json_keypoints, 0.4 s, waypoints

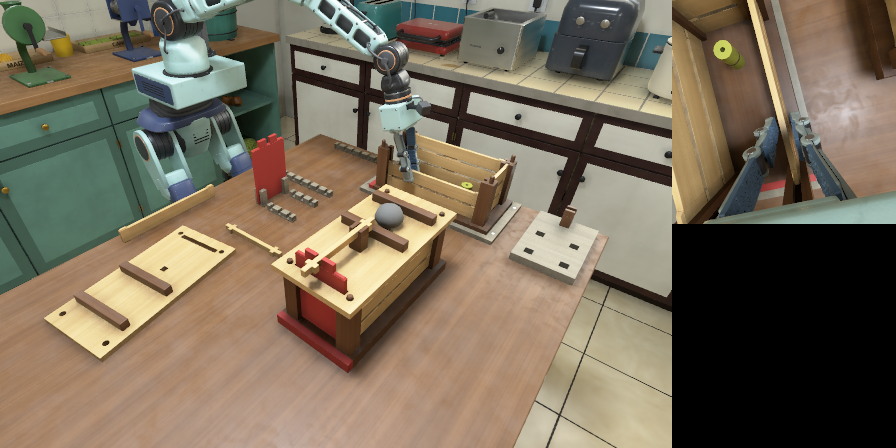R 765 126 90, 31 1 -95, 1 -100 -1, 21. Base. Camera 1211 -726 625, -51 62 -60, 77 63 0
{"arm": {"points": [727.6, 124.9, 204.3, 764.5, 146.3, 90.2, 764.8, 105.3, 90.0]}, "base": [0.0, 0.0, 0.000]}

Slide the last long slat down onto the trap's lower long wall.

{"arm": {"points": [727.0, 124.5, 220.3, 763.8, 145.8, 106.2, 764.1, 104.9, 106.0]}, "base": [0.1, -0.1, 0.000]}
